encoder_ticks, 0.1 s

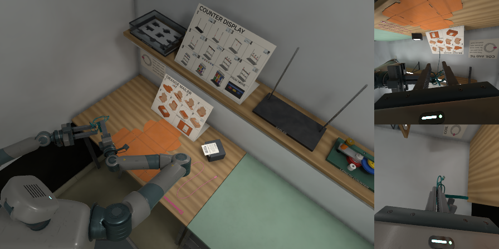R joints 65 40 -93 135 -27 -73 0, 630 -58 1141, 93 37 0, 0 0 -100, 5. L joints 49 43 -65 109 102 -15 -34, 628 -4 1077, 36 -93 -12, 92 37 -13, 37. Torso joints 791. Base. Camera -154 -392 2308, 57 -10 -82, -1 -99 11
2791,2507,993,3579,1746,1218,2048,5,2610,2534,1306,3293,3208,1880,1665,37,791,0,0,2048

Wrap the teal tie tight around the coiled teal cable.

2791,2507,993,3579,1744,1218,2048,0,2522,2463,1413,3232,3270,1832,1459,34,791,0,0,2048
